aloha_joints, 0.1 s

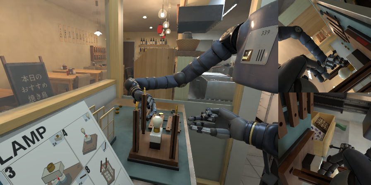R joints 40 28 -43 70 112 -97 -164, 483 -77 120, 13 86 -49, -99 17 3, 15, tips 15 31 125, 24 61 126, 6 62 125, -10 43 56, -22 42 51. L joints 46 62 -121 136 -85 -50 24, 328 93 173, 98 -20 -4, 20 98 7, 36, tips 15 -22 125, 24 -72 126, 6 -72 125, -10 -40 66, -21 -39 60. Torso joints 764. Base. Camera 482 520 380, 4 -97 -24, -100 -5 2
[0.809, 1.089, -2.111, 2.381, -1.480, -0.876, 0.424, 0.37, 0.015, -0.022, 0.125, 0.024, -0.072, 0.126, 0.006, -0.072, 0.125, -0.010, -0.040, 0.066, -0.021, -0.039, 0.060, 0.701, 0.485, -0.750, 1.218, 1.957, -1.692, -2.856, 0.16, 0.015, 0.031, 0.125, 0.024, 0.061, 0.126, 0.006, 0.062, 0.125, -0.010, 0.043, 0.056, -0.022, 0.042, 0.051, 0.764, 0.000, 0.000, 0.000]

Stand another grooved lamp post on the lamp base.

[0.808, 1.088, -2.111, 2.382, -1.480, -0.877, 0.422, 0.37, 0.015, -0.022, 0.125, 0.024, -0.072, 0.126, 0.006, -0.072, 0.125, -0.010, -0.040, 0.066, -0.022, -0.039, 0.059, 0.683, 0.497, -0.739, 1.239, 1.960, -1.674, -2.855, 0.00, 0.017, 0.047, 0.120, 0.023, 0.052, 0.123, 0.006, 0.056, 0.122, -0.011, 0.043, 0.056, -0.021, 0.041, 0.052, 0.764, 0.000, 0.000, 0.000]
